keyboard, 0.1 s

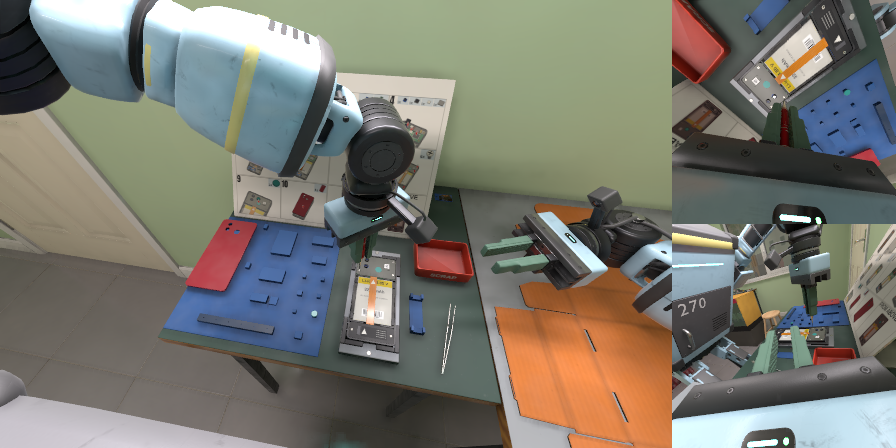R 239 327 220, -98 0 -18, -18 0 98, 20. L 43 363 256, 0 100 0, -88 0 -48, 10. Base. Head 9 49. Camera 438, 0 75 66, 100 0 0

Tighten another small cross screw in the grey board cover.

L> x10
